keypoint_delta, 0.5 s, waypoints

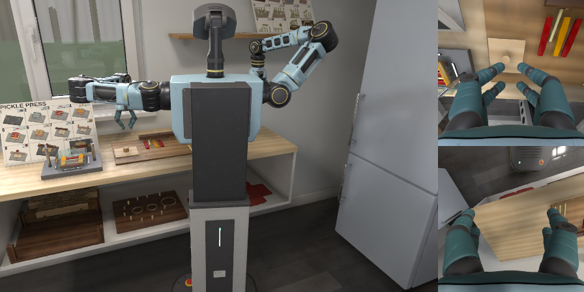R 178 339 1450, 0 100 0, -100 0 -9, 112, tips 19 -66 131, 19 66 131, -19 66 131, -19 -66 131. L -458 499 1473, -1 100 0, 91 1 41, 19, tips 19 18 132, 19 -18 131, -19 -18 131, -19 18 132. Base. Camera 656, 0 38 92, 100 -1 0

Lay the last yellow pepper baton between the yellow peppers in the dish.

R501500500499500500499500500r500500500 L606548584498500501506500503t500500500i500500500m500500500r500500500 B500500500
